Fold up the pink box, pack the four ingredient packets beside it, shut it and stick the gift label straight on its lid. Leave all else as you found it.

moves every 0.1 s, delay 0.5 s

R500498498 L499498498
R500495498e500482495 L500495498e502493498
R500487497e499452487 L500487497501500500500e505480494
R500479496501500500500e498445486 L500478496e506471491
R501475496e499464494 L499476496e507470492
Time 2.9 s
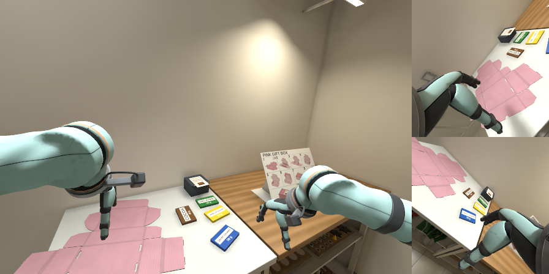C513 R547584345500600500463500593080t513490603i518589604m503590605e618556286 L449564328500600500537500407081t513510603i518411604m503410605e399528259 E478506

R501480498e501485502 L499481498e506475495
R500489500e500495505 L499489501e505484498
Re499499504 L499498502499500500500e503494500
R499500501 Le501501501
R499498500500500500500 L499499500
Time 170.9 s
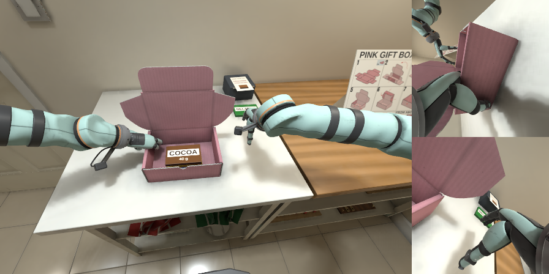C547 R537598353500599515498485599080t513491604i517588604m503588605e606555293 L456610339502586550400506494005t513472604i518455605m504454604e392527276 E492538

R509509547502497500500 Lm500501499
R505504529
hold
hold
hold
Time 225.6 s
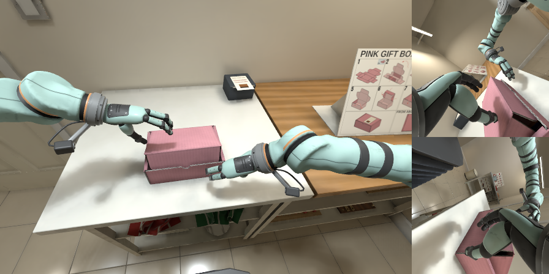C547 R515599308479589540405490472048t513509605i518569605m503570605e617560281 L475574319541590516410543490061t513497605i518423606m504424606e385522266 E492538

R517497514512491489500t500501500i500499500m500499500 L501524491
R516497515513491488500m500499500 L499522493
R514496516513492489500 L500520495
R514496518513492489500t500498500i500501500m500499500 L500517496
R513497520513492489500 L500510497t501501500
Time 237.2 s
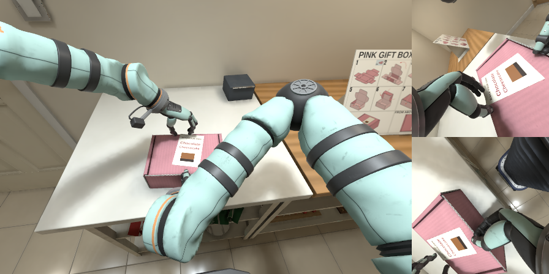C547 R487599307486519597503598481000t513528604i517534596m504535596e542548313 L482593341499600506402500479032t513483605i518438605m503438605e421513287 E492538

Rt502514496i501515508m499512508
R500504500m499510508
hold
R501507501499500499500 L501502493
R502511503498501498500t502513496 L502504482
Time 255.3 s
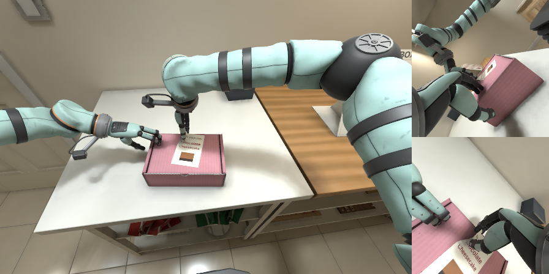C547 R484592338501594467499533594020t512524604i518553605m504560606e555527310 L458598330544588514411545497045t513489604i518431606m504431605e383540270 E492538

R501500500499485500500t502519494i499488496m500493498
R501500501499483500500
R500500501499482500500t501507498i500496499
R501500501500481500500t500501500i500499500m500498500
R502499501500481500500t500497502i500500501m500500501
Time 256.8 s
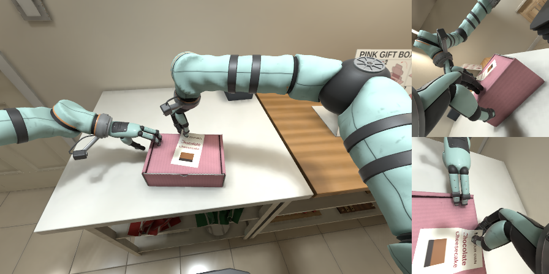C547 R485592338524593474438536570006t513532603i517548604m504553605e560537312 L458598331544588514411545497045t513489604i518432605m504432605e383540270 E492538

R501499499499482499500 Li501508500
R501499500499482499500
R501500500499482499500i501499500
R501500500500485499500
hold
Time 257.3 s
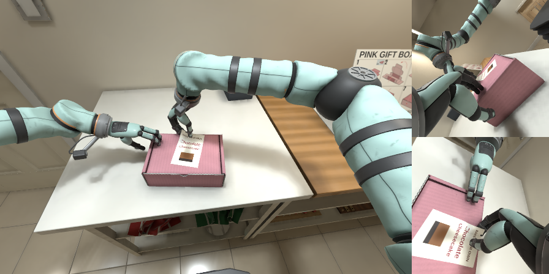C547 R485592338534593483418538544016t513525604i517554605m504554605e560541313 L458598331544589514411545497045t513489604i518432605m504432605e383540270 E492538

R501500500500498500500
Li501508499
hold
R500499500501500499500i499499500
R499498499505500495500t500504499i499496499m500499500
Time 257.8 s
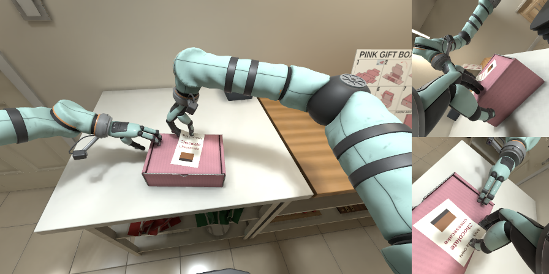C547 R486592338539592494410540517016t513525604i518554606m504554605e558544313 L458598331544588514411545497045t513489604i517432606m504432605e383540271 E492538

R498498498509500491500t500500501i500499500m500501500 Lm499508500
R497499498510500490500t500503499i500497499m500499500
R497499498509499491500t500499500i500500501
R499499499507500494500t500504500i500498500m500496500
R500500500505501496500t500499500i500501500m500501500
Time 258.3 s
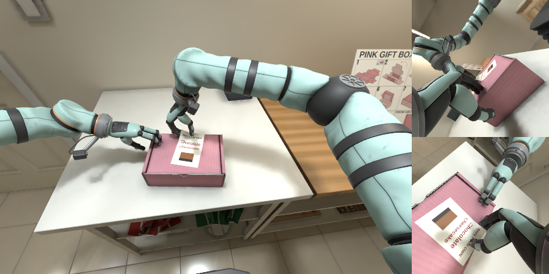C547 R486592338541591495410541516016t513525604i518553606m504554605e557543313 L458598331544589514411545497045t513489604i517432605m504432605e382540270 E492538

R500501500505500496500t500505499i500497498m500499499
R500501500505500496500t500502500i500496500m500497500 Li502507500
R500500500505501496500t500503501
R500500500504501497500
R500500500t500503500i500495500m500496500
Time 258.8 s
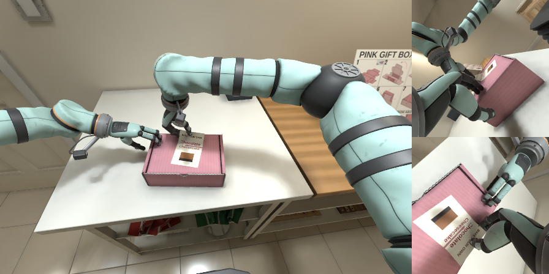C547 R485592337554584509417551524011t513528604i518550606m504552605e552538313 L458598331544588514411545497045t513489604i517432605m503432605e383540271 E492538

Rt500505500i500495500m500495500
Rt500505500
R501498500501500500500t500502500m500495500
R501496499503500499500t500503499i500496499m500500499
R501494499506500498500t501507497i499493497m500500499
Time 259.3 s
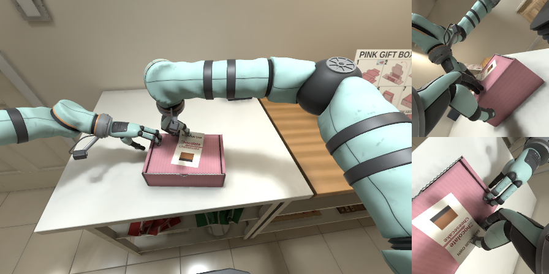C547 R485592337559579516421554529005t513530605i518547605m504549605e549536312 L458598331544588514411545497045t513489604i518432605m503432605e383540271 E492538

R501494498507500498500t501511495i499490496m500499498
R502494498507500498500i499491496m500499499 L501510500
R502493497508501498500t501510496i499490496m500498499
R502493496509500498500
R503493496510500498500t501509497
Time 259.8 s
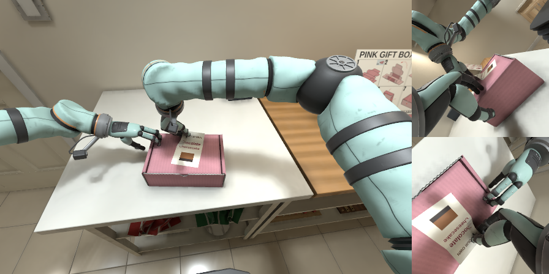C547 R485591337560578519421554531000t513533605i518544606m504544605e549535312 L458598331544588514411545497045t513489604i518432605m503432605e383540271 E492538

R503494498508500499500 Li501508499m500509499
hold
Li501509499m500510499
hold
hold
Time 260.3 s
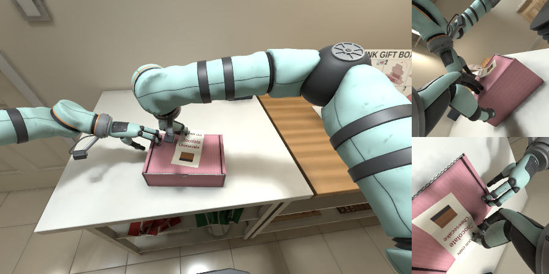C547 R485587335563571530423551540000t513535604i518544606m504544604e548529311 L458598331544588514411545497045t513489604i518432605m503431605e383540271 E492538

R502496498504500499500
R502492495507500499500
R501490494508500499500 Lm500510499
R501490494508500498500
R501490495508500498500
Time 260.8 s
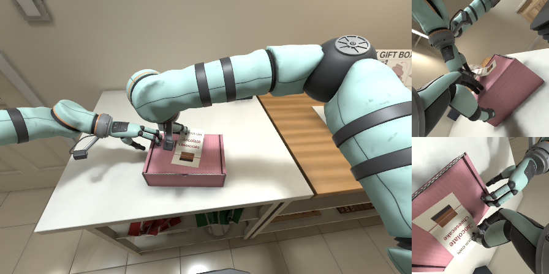C547 R485586335563570534424549542000t513535604i518544606m504544604e548528310 L458598331544588514411545497045t513489604i518432605m503431605e383540271 E492538

R499491494507500499500 Li500509500
R498491493507500499500
R499491493506500499500
R499492493506501499500
R499492493506500499500t500508497m500496498
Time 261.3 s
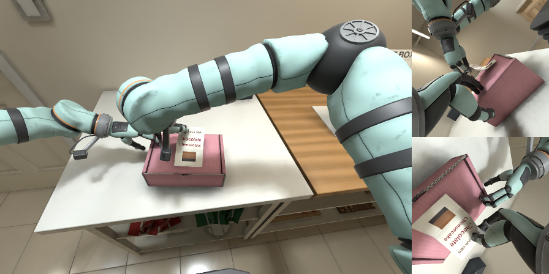C547 R485582332565562544425544549000t513535604i518543606m504544604e544523308 L458598331544589514411545497045t513489604i518432605m503432605e383540271 E492538

R500491493505500499500
R500490493505500499500
R499489493504500499500 Lm501510499
R499489494
R499489494502500499500
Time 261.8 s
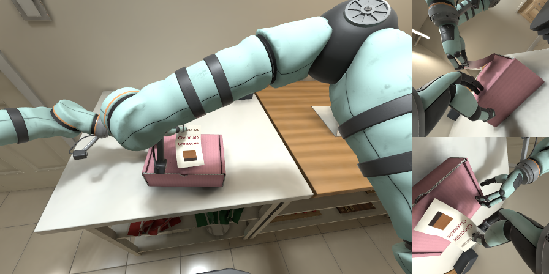C547 R484577328566555551425539554000t513535604i518543606m504544604e540517306 L458598331544588514411545497045t513489604i518432605m503432605e383540271 E492538

R499489494
R500493496501500500500
hold
hold
hold
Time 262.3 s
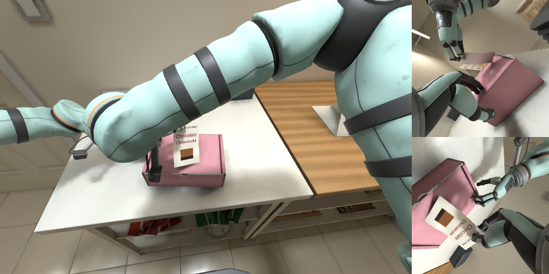C547 R483571324567550555426536557000t513534604i518543605m503544604e538511302 L458598331544588514411545497045t513489604i518432605m503432605e383540271 E492538

hold
R500493503495501502500
R500487506490501504500 Lm501511498
R500486507488500505500 Li500510499
R500487507487500505500 L500507499
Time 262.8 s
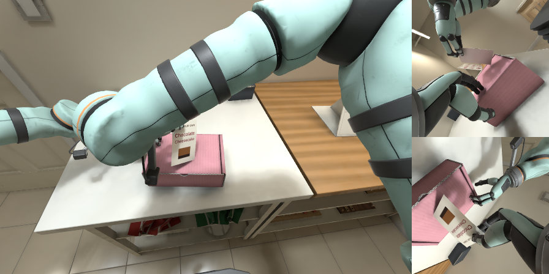C547 R483570323567550555426536557000t513534604i518543605m503544604e537509301 L458598331544588514411545497045t513489604i518432605m503432605e383540271 E492538

R500492509485501502500 L495494496499501505500
R500498511482500499500 L491480491500502507500t500497500i500508499m501508499
R499501510481499498500 L496474486504500506500t501490499i500504499m500501500
R500503508482499497500 L504478481508496506500t500497500i500498500m499497501
R502507508482499497500 L509486480509494506500t500499500i500499501
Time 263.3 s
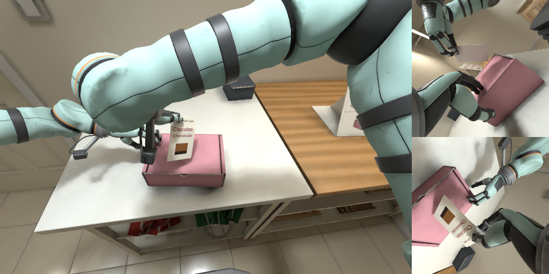C547 R482565325563563545424540551000t513534604i518543605m503544604e544510303 L458598331544589514411545497045t513489604i518432605m503432605e383540270 E492538

R502512509482499498500 L511491481509494505500t500494499i500505500m500504500
R501517510482499498500 L512494483509493504500t500498500i500500501m500500501
R501520510482499497500 L511494483510493504500t501486497i500507498m500504499
R501520509482499496500 L511493483510493504500t500500501i500500501m500501501
R501519507483498497500 L511493482509493504500t500498500i500502500m500501500
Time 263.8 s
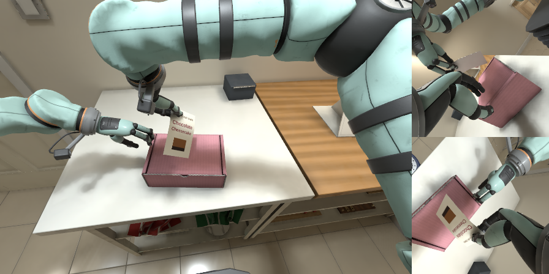C547 R483567330566572521426559533000t513534604i518543605m503544604e544517305 L457588323534591524406535497033t513484604i518439605m503438605e379529261 E492538

R501512503490499499500 L512493481509493504500t501489497i499509498m500505499
R502503500497500500500 L512494483509494504500t500498501i500502500m500503500
L507495490506496503500t501488497i500508498m500505499
Lt499505502i500496502m500500501
Li500497501
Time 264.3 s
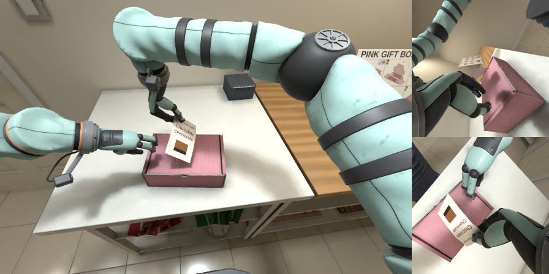C547 R483577334570571497429570508000t513534604i518542605m503544604e536529307 L463585314522587544405529490023t513478604i518443605m503441605e380517255 E492538

Lm500499501
L501499499
hold
hold
R502498498t499508497i499492497m501496498
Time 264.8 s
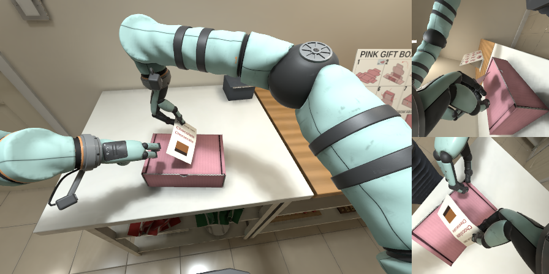C547 R482578335570571495430571506000t513534604i518542605m503544604e534530307 L465584311516583553405527486015t513473604i518447605m503445605e384510256 E492538

hold
hold
R507503498 L503499499t500498500i500502500m500503500
R512507497 L505500500t501492498i500505499m500503499
R514508498 L506500500t500498500i500502500m500502500
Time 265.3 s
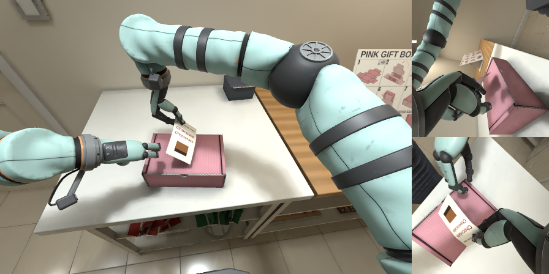C547 R483578335570571495429571506000t513534604i518542605m503544604e535530307 L465584310516583553405527486019t513476604i518445605m503445605e384510256 E492538

R512508498 L505499500t500492498i500505499m500503499
R505508499499500500500 L504499499t501483494i499512496m500506498
R498508500 L504500499t500498501i500504500m500504500
R495508500498500500500 L504500499t500502502i500502501m500504501
R495508500 L504499500t499504503m500502501
